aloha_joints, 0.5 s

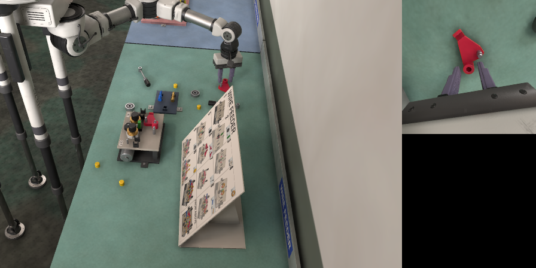R joints -53 94 94 80 86 86 47, 821 140 25, 0 0 -100, -96 -28 0, 36. Torso joints 568. Base. Camera 712 -1241 1016, 1 72 -69, 100 4 7
[-0.930, 1.635, 1.647, 1.396, 1.499, 1.507, 0.821, 0.33, 0.568, 0.000, 0.000, 0.000]

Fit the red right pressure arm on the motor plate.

[-0.930, 1.638, 1.644, 1.396, 1.496, 1.510, 0.822, 0.11, 0.568, 0.000, 0.000, 0.000]
